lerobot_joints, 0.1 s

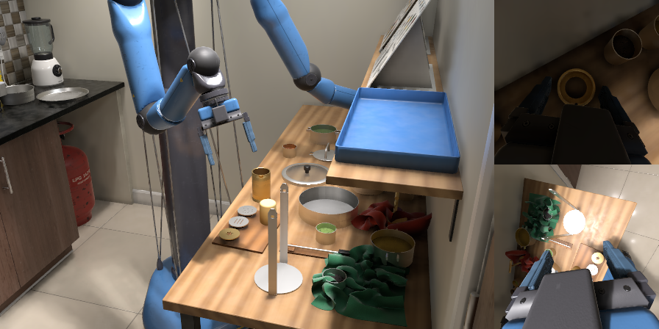R joints -10 8 126 0 -109 34, 507 -140 306, 42 7 -91, -36 -90 -24, 94. L joints 70 22 50 37 -63 -85, 367 647 27, 58 0 -82, 0 -100 0, 89. Torso joints 765. Base. Camera 1414 -647 740, -78 47 -41, 53 85 -2
{"right_j1.pos": -10.1, "right_j2.pos": 7.7, "right_j3.pos": 126.3, "right_j4.pos": -0.1, "right_j5.pos": -109.1, "right_j6.pos": 34.5, "right_grip.pos": 100, "left_j1.pos": 69.9, "left_j2.pos": 21.8, "left_j3.pos": 49.6, "left_j4.pos": 37.5, "left_j5.pos": -63.1, "left_j6.pos": -85.1, "left_grip.pos": 95, "t1.pos": 764.8, "forward.pos": 0.0, "left.pos": 0.0, "turn_left.pos": 0.0}

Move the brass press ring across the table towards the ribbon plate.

{"right_j1.pos": -10.0, "right_j2.pos": 7.7, "right_j3.pos": 126.4, "right_j4.pos": 0.0, "right_j5.pos": -109.2, "right_j6.pos": 34.5, "right_grip.pos": 100, "left_j1.pos": 69.4, "left_j2.pos": 22.5, "left_j3.pos": 47.4, "left_j4.pos": 37.9, "left_j5.pos": -61.5, "left_j6.pos": -85.6, "left_grip.pos": 95, "t1.pos": 764.8, "forward.pos": -0.2, "left.pos": 0.0, "turn_left.pos": 0.0}
